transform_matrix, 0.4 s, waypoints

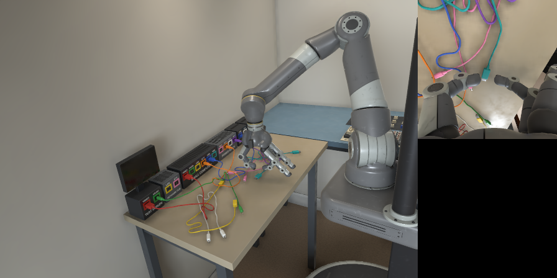R 450 42 37, -2 0 -100, -98 -20 2, 26, tips 0 -25 158, 30 125 157, 0 24 160, -30 125 157. Base. Camera -143 940 653, 63 -67 -40, -76 -64 -13
matrix: 0.200 -0.980 -0.015 0.450 -0.980 -0.200 -0.004 0.042 0.000 0.015 -1.000 0.037; gripper: 0.026; thumb: 0.000 -0.025 0.158; index: 0.030 0.125 0.157; middle: 0.000 0.024 0.160; ring: -0.030 0.125 0.157
base: 0.000 0.000 0.000

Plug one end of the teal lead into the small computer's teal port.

matrix: 0.198 -0.980 -0.015 0.449 -0.980 -0.198 -0.004 0.041 0.001 0.016 -1.000 0.019; gripper: 0.025; thumb: 0.000 -0.026 0.158; index: 0.030 0.124 0.157
